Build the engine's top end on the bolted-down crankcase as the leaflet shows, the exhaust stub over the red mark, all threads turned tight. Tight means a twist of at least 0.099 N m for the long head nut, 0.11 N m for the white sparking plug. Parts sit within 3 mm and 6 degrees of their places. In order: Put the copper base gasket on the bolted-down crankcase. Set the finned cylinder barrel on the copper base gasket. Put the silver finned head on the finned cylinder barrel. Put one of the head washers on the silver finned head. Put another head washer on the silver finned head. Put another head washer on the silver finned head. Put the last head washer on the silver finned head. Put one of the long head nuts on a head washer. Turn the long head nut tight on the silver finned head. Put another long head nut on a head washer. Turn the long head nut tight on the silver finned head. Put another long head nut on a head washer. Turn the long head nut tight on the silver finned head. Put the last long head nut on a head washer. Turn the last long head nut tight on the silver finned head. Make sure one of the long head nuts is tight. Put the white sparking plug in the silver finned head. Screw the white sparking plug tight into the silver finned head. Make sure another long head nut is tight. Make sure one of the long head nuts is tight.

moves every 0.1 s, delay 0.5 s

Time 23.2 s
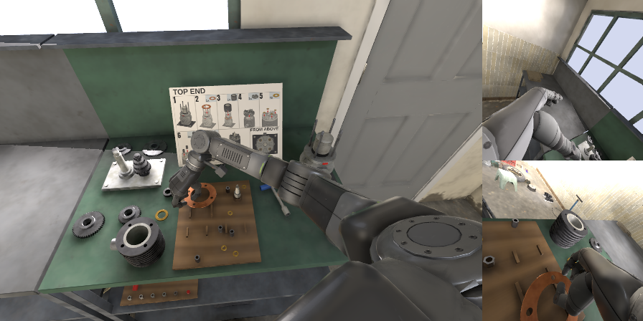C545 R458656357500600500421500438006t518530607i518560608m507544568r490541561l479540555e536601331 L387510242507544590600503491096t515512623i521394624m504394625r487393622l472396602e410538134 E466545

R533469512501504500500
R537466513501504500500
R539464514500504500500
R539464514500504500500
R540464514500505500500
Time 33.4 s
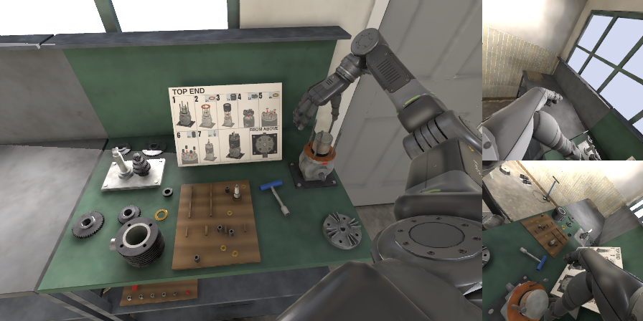C545 R559602393502600505405503470096t515488623i521606624m504606626r487607621l472603603e593568329 L387509242507544590600504491096t515512623i521394624m504394625r487393622l472396602e409538134 E466545

R456502481495519502500t501518498i500491500m500496500r500497500l500497500
R456505482495519502500t500502500i501497500r500498500
R457508483496519502500t500513498i500491499m500493499
R457510482496520503500t499493500i500501500m500498500
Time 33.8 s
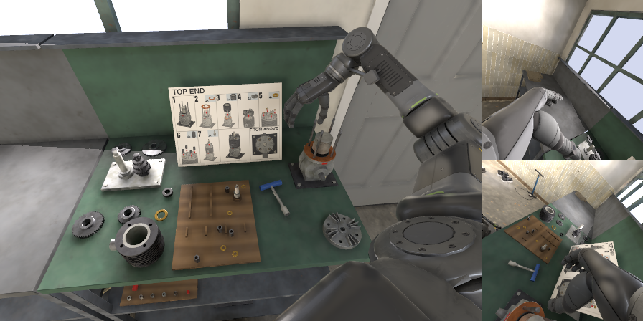C545 R546598387501600500401501489069t515505625i521590625m504590625r487589621l473589609e597568325 L387509242507544590600503491096t515512623i521394624m504394625r487393622l472396602e409538134 E466545

R458512482495520503500
R458514482495519502500
R459515483496519502500
R459516483496519502500
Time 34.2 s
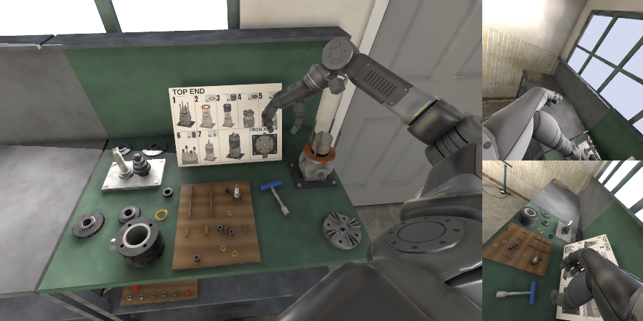C545 R530599380499600494401500513050t516518624i521581626m504584625r488583621l473585609e600567323 L387510242507544590600503491096t515512623i521394624m504394625r487393622l472396602e409538134 E466545

R460517483495520502500
R460517483495520502500
R460518483495520502500
R460519483495519502500
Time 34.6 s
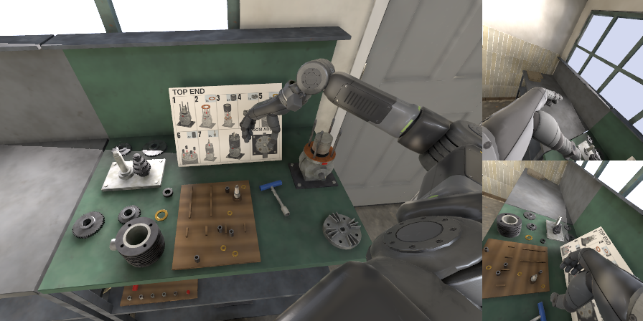C545 R511604371493599488410499543053t515513624i521581626m504581625r488582621l473584610e598571324 L387510242507544590600504491096t515512623i521394624m504394625r487393622l472396602e409538134 E466545

R461519483496519501500
R461520483496520501500
R461519484496520502500
R461520483495519502500
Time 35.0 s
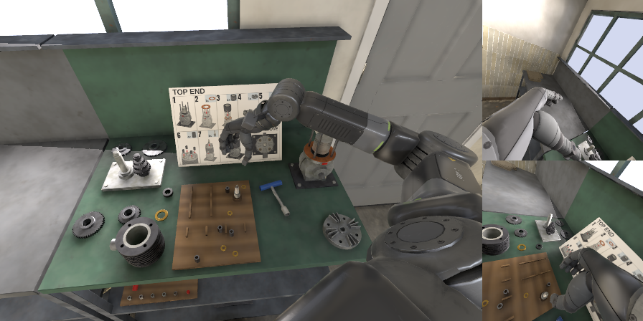C545 R494611363487598485425500567054t515512624i521581626m504581625r488582621l473584610e590579327 L387510242507544590600503491096t515512623i521394624m504394625r487393622l472396602e409538134 E466545

R461520482495519501500
R462520483496519501500
R461518482496519502500e452522492
R461518482495519502500e451519490
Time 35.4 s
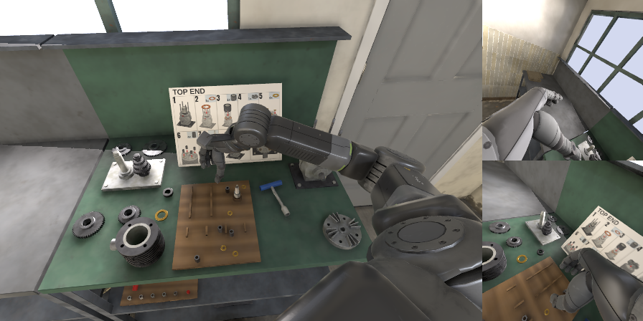C545 R478619356480597483446504584054t515512624i521581626m504581625r488582621l473584610e576591330 L387510242507544590600503491096t515512623i521394624m504394625r487393622l472396602e410538134 E466545

R460517482495520501500e449517487
R461517482496519501500e449515483
R460515482496519501500e450511480
R461513482496519502500e451508479
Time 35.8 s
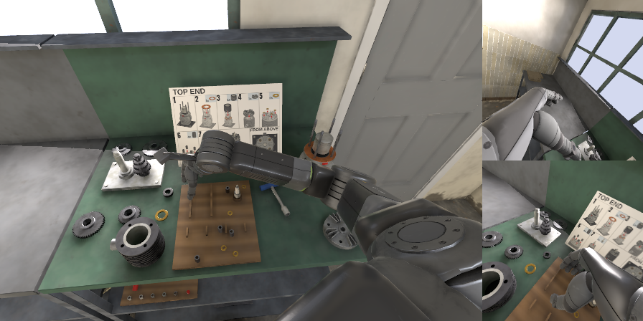C545 R461627349473595483471509595054t515512624i521581626m504581625r488582621l473584610e557603328 L387510242507544590600503491096t515512623i521394624m504394625r487393622l472396602e410538134 E466545

R468509485497515502500
R477507489497511501500
R488503495
R497500499499502500500
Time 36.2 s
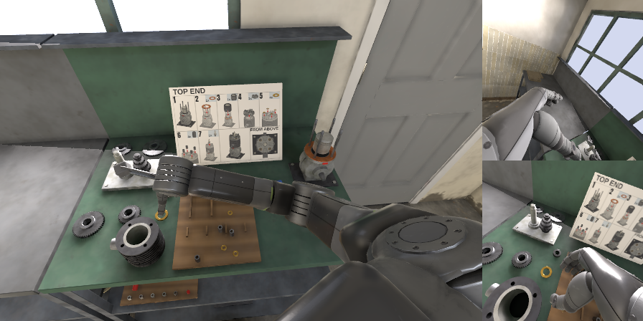C545 R445634341467593485498515599054t515512624i521581626m504581625r488582621l473584610e537610323 L387509242507544590600503491096t515512623i521394624m504394625r487393622l472396602e410538134 E466545

hold
hold
hold
hold
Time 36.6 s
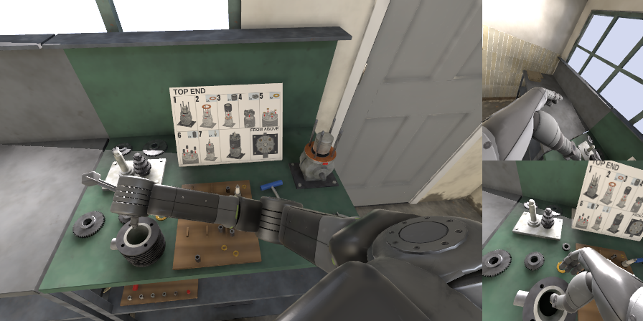C545 R431639335462592488519520596054t515512624i521581626m504581625r488582621l473584610e521613316 L387510242507543590600503491096t515512623i521394624m504394625r487393622l472396602e410538134 E466545

R500500501
hold
R501500502
hold
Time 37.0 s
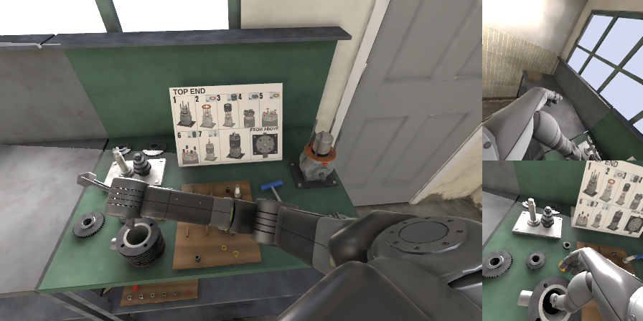C545 R430639334462592488521521595054t515512624i521581626m504581625r488582621l473584610e519613315 L387510242507544590600503491096t515512623i521394624m504394625r487393622l472396602e410538134 E466545

R501500501
hold
hold
R503510502500501500500
R504521503
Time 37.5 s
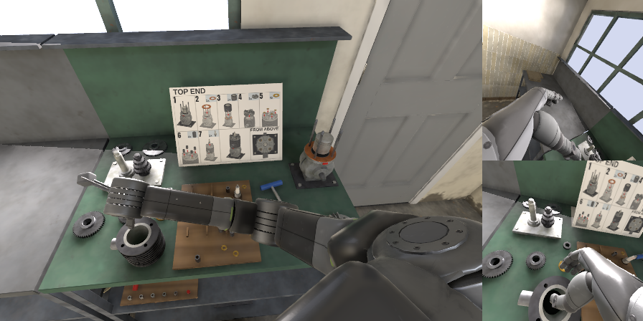C545 R430639334462592488521521595054t515512624i521581626m504581625r488582621l473584610e519613315 L387510242507543590600503491096t515512623i521394624m504394625r487393622l472396602e410538134 E466545

R504525503
R502522502
R501518501
R500514500
R500507501
hold
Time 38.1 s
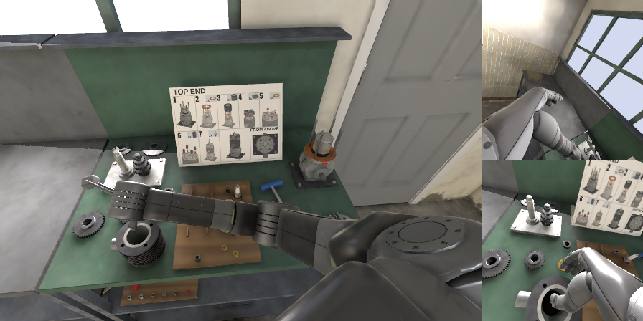C545 R431643335462592489522521595054t515512624i521581626m504581625r488582621l473584610e521614314 L387510242507543590600503491096t515512623i521394624m504394625r487393622l472396602e410538134 E466545

R501500501
hold
hold
Rt500506500i500495500m500495500r500495500l500496500
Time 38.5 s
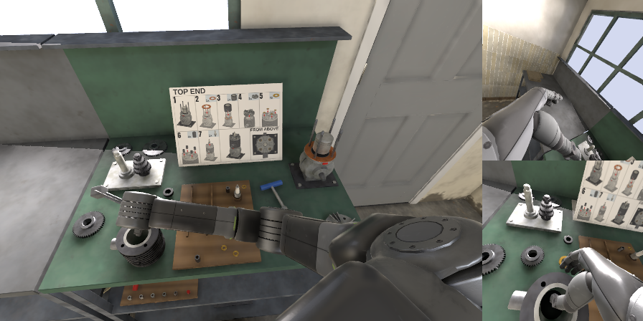C545 R431650335462592488522521595054t515512624i521581626m504581625r488582621l473584610e522616312 L387510242507544590600503491096t515512623i521394624m504394625r487393622l472396602e410538134 E466545

hold
Ri500495500m500495500r500495500l500497500
Rt500504500i500495500m500495500r500495500l500497500
Ri500494500m500495500r500495500l500497500
Rt500503500i500494500m500495500r500495500l500497500
Rt500503500i500494500m500495500r500495500l500497500
